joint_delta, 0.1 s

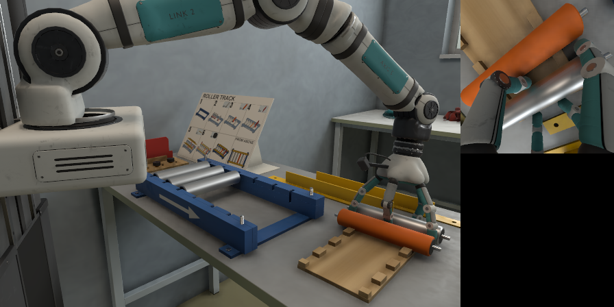R joints -2 68 59 -6 63 -23, 702 1 32, -19 -10 -98, 86 46 -21, 61, tips 0 -28 146, 86 -28 146, 25 35 147, -25 35 147, -86 -28 146. Torso joints 732. Base. Camera 167 -577 378, 25 93 -26, 97 -26 -2

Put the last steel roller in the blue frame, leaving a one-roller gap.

R500499501500500500492t500508501i500500500m496494500r504494500l500500500
